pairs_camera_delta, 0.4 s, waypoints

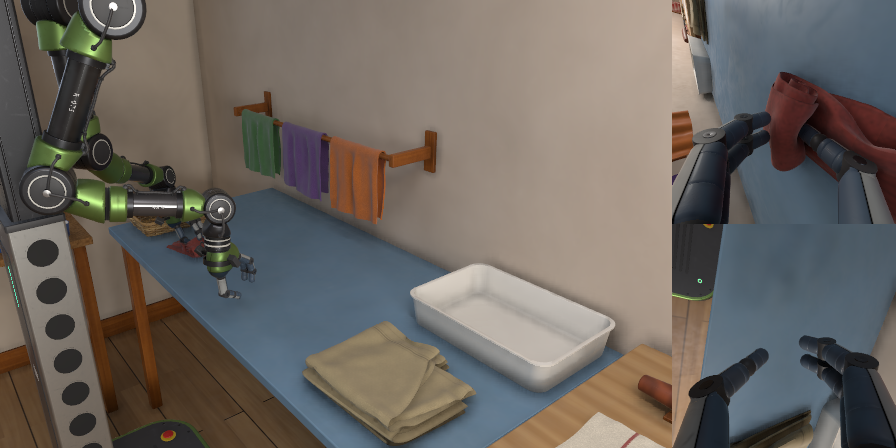R -233 151 1470, 29 62 73, 42 -77 48, 34, tips 0 -26 146, 12 25 146, -12 25 146. L -453 51 1945, 69 71 -15, -51 63 59, 30, tips 0 24 146, 12 -23 147, -12 -23 147. Base. Camera 811, -3 -93 -38

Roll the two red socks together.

R: grip=+1 thumb thumb_x=+0 thumb_y=+0 thumb_z=+0 index index_x=+0 index_y=+0 index_z=+0 middle middle_x=+0 middle_y=+0 middle_z=+0 | L: position x=-3 y=-17 z=-7 rotation rx=+5.5 ry=-1.5 rz=+7.4 grip=+12 thumb thumb_x=+0 thumb_y=+6 thumb_z=+0 index index_x=+0 index_y=-7 index_z=+0 middle middle_x=+0 middle_y=-7 middle_z=+0 | base forward=+0 left=+0 turn_left=+0.0
